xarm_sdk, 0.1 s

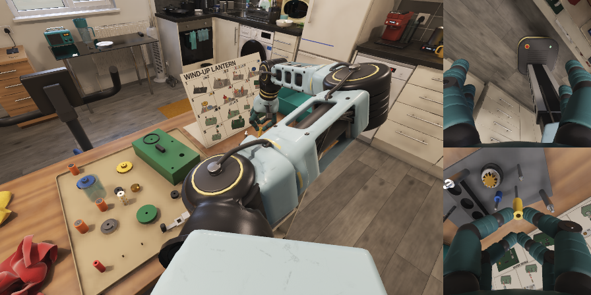R -8 -741 116, 5 -17 -99, 100 9 3, 7, tips 18 -10 130, 19 13 130, -19 5 130, -19 -6 130. L 328 227 282, 0 0 -100, 0 -100 0, 112, tips 19 66 131, 19 -66 131, -19 -66 131, -19 66 131. Base. Head -83 41. Camera 61 -85 565, 9 -75 -66, -99 -12 0
right.set_servo_cartesian([-7.9, -741.3, 115.6, 178.1, 9.7, 94.7])
right.set_gripper_position(52)
right.move_thumb(18.5, -10.1, 129.9)
right.move_index(18.6, 13.0, 130.3)
right.move_middle(-18.6, 5.1, 130.4)
right.move_ring(-18.6, -5.9, 130.2)
left.set_servo_cartesian([327.8, 226.6, 281.7, -180.0, 0.0, 0.0])
left.set_gripper_position(850)
left.move_thumb(18.6, 66.1, 131.0)
left.move_index(18.6, -66.1, 131.0)
left.move_middle(-18.6, -66.1, 131.0)
left.move_ring(-18.6, 66.1, 131.0)
base.move(0.0, 0.0, 0.0)
head.move(-83.0, 41.2)

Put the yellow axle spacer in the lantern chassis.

right.set_servo_cartesian([-8.6, -741.3, 111.3, 178.1, 9.7, 94.7])
right.set_gripper_position(0)
right.move_thumb(18.5, -2.3, 126.9)
right.move_index(18.6, -1.2, 124.5)
right.move_middle(-18.6, -9.6, 122.6)
right.move_ring(-18.6, 7.9, 123.1)
left.set_servo_cartesian([327.7, 226.5, 281.7, -180.0, 0.0, 0.1])
base.move(-0.2, -0.1, 0.0)
